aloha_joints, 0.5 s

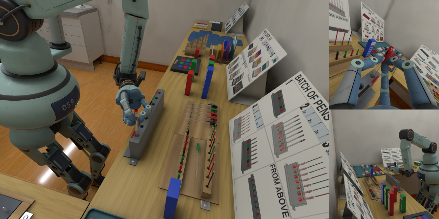R joints -19 56 130 80 -94 102, 394 -110 927, 49 -87 0, -87 -49 0, 6, tips 0 -15 146, 7 6 144, -7 6 144. Torso joints 287. Base. Camera 548 -459 1270, -15 77 -62, 97 24 6
[-0.331, 0.971, 2.270, 1.397, -1.646, 1.778, 0.04, 0.000, -0.015, 0.146, 0.007, 0.006, 0.144, -0.007, 0.006, 0.144, 0.287, 0.000, 0.000, 0.000]

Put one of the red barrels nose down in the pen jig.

[-0.327, 1.059, 2.211, 1.395, -1.652, 1.807, 0.05, 0.000, -0.016, 0.145, 0.013, 0.007, 0.145, -0.012, 0.007, 0.145, 0.287, 0.000, 0.000, 0.000]
